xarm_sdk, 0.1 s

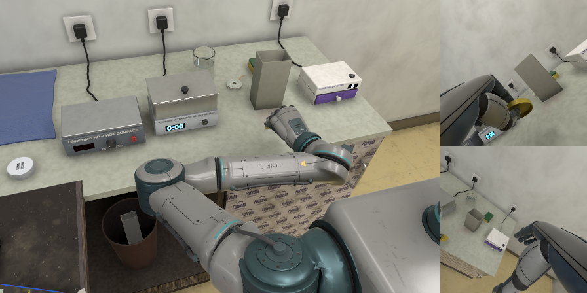R 439 -234 1223, -9 1 -100, 99 -6 -9, 93, tips 15 -10 122, 21 103 119, 4 105 123, -13 105 119, -28 101 98. L 492 7 848, 65 12 -75, -74 -11 -66, 0, tips 16 -44 120, 17 -55 121, 7 -33 70, -8 -29 64, -17 -31 57. Camera -65 348 1439, 64 -22 -73, -28 -96 5
right.set_servo_cartesian([439.1, -233.6, 1223.0, -175.0, -0.2, 86.7])
right.set_gripper_position(850)
right.move_thumb(14.8, -9.7, 122.0)
right.move_index(21.3, 103.4, 119.1)
right.move_middle(3.9, 105.1, 122.9)
right.move_ring(-12.5, 105.4, 119.5)
right.move_little(-28.4, 101.5, 98.4)
left.set_servo_cartesian([492.2, 6.7, 848.1, -138.5, 1.1, -80.8])
left.set_gripper_position(0)
left.move_thumb(16.3, -44.1, 120.0)
left.move_index(16.8, -55.4, 120.8)
left.move_middle(6.8, -32.8, 70.1)
left.move_ring(-8.0, -28.8, 64.4)
left.move_little(-17.1, -30.7, 57.0)

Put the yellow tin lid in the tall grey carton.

right.set_servo_cartesian([439.2, -233.6, 1223.0, -175.0, -0.2, 86.7])
left.set_servo_cartesian([527.6, -7.1, 886.7, -146.0, 1.9, -80.5])
left.set_gripper_position(4)
left.move_thumb(17.0, -53.1, 116.1)
left.move_index(18.8, -42.2, 115.8)
left.move_middle(6.7, -32.7, 70.7)
left.move_ring(-7.8, -29.3, 63.3)
left.move_little(-16.2, -30.7, 57.7)
